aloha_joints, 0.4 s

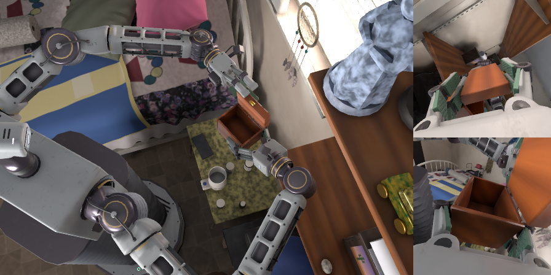R joints 104 114 -94 112 154 -74 108, 413 -440 85, 36 87 -33, 92 -39 -1, 85. L joints 109 -15 -113 52 40 53 -22, 495 -413 174, -39 -92 1, -16 8 98, 85. Torso joints 489. Camera 48 -544 1013, 31 20 -93, 48 -88 -3
[1.905, -0.262, -1.974, 0.902, 0.694, 0.927, -0.385, 0.76, 1.817, 1.984, -1.640, 1.952, 2.693, -1.298, 1.882, 0.76, 0.489]

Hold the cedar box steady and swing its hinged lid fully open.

[1.905, -0.269, -1.983, 0.893, 0.695, 0.923, -0.343, 0.72, 1.822, 1.984, -1.640, 1.952, 2.698, -1.302, 1.866, 0.53, 0.489]
